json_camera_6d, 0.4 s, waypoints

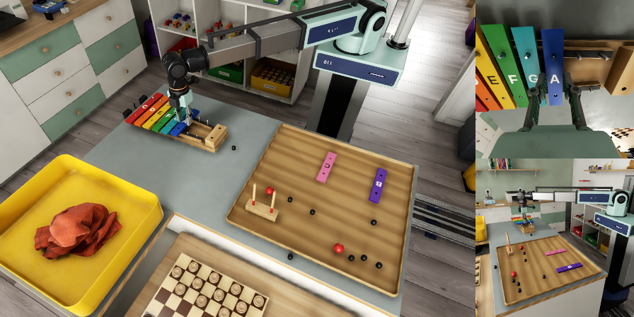R -201 -149 1112, 0 65 76, 88 35 -31, 29. Camera 812, 0 -65 -76
{"arm": {"position": [-0.201, -0.149, 1.112], "rotation": [0.469, -0.674, 0.570, 0.883, 0.355, -0.307], "gripper": 0.029}}

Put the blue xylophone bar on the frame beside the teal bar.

{"arm": {"position": [-0.201, -0.149, 1.112], "rotation": [0.469, -0.674, 0.570, 0.883, 0.355, -0.307], "gripper": 0.039}}
